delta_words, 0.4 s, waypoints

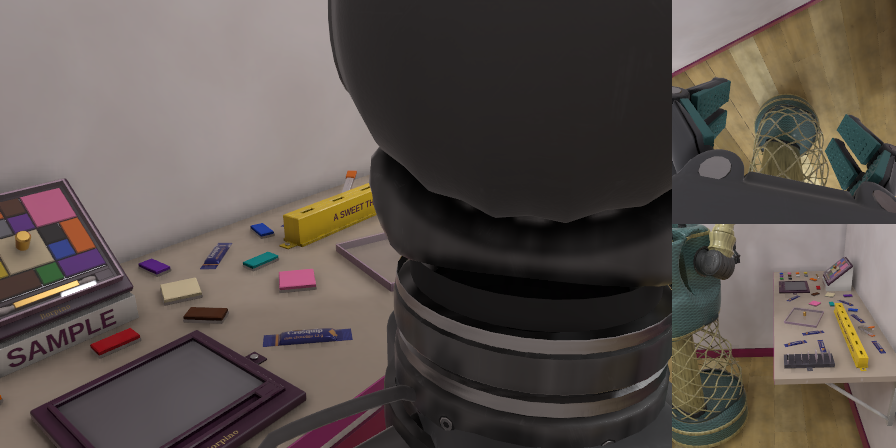R 42 232 124, 0 100 0, -12 0 99, 112. Base. Camera 388, -2 35 94, 100 5 0

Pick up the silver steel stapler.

R right 0 tipaway 0 B595500500
